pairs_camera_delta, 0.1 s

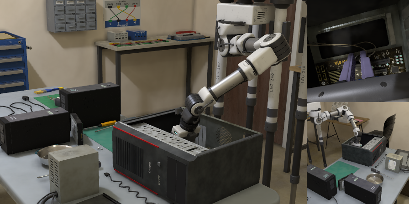R 99 192 1782, -25 82 52, 77 -16 62, 13. Base. Camera 731, 1 -96 -28

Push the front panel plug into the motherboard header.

position x=-1 y=+9 z=+4 rotation rx=+0.1 ry=+0.1 rz=-0.1 grip=-6 | base forward=+0 left=+0 turn_left=+0.0
